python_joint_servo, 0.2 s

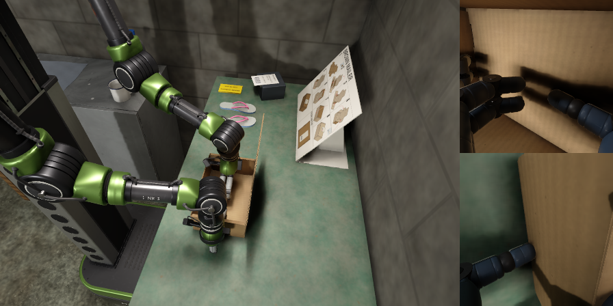R joints -10 5 75 -16 -82 -77, 474 -125 9, 2 41 -91, 0 91 41, 12, tips 0 -9 126, 12 20 130, -12 20 130. L joints -23 10 69 -9 -82 -66, 476 0 14, 1 -52 -86, 1 86 -52, 23, tips 0 20 129, 12 -19 131, -12 -19 130. Torso joints 786. Base. Camera 577 -500 804, -12 65 -75, 99 17 0
right.servo_j([-0.179, 0.080, 1.316, -0.281, -1.439, -1.340])
right.gripper.move(0.012)
right.move_thumb(0.000, -0.009, 0.126)
right.move_index(0.012, 0.020, 0.130)
right.move_middle(-0.012, 0.020, 0.130)
left.servo_j([-0.396, 0.168, 1.204, -0.149, -1.423, -1.153])
left.gripper.move(0.023)
left.move_thumb(0.000, 0.020, 0.129)
left.move_index(0.012, -0.019, 0.131)
left.move_middle(-0.012, -0.019, 0.130)
torso.move(0.786)
base.move(0.000, 0.000, 0.000)

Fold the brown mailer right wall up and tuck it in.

right.servo_j([-0.179, 0.099, 1.255, -0.266, -1.411, -1.337])
right.gripper.move(0.014)
right.move_thumb(0.000, -0.010, 0.126)
right.move_index(0.012, 0.021, 0.130)
right.move_middle(-0.012, 0.021, 0.130)
left.servo_j([-0.393, 0.171, 1.177, -0.134, -1.404, -1.157])
left.gripper.move(0.033)
left.move_thumb(0.000, 0.031, 0.134)
torso.move(0.784)
base.move(0.000, 0.000, -0.001)
